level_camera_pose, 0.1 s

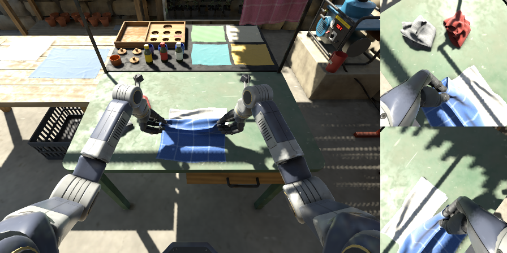R 122 599 485, -74 65 16, 67 72 19, 0, tips 16 46 123, 23 53 126, 3 46 125, -13 47 121, -28 49 109. L -110 601 489, 74 65 17, 67 -72 -18, 0, tips 16 -43 125, 22 -52 126, 7 -49 126, -13 -47 121, -28 -49 109. Base. Head 0 52. Camera 1495, 0 79 61, 100 0 0
R530650371426565516567572519000t500500500i500500500m500500500r500500500l500500500 L473650372574565517567428482000t500500500i500500500m500500500r500500500l500500500 B500500500 E500500

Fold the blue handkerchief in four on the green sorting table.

R531652368426565515567572517000t504531483i496476488m502492495 L473652370574565516567428483000t504463480i497523489m497512493l500499500
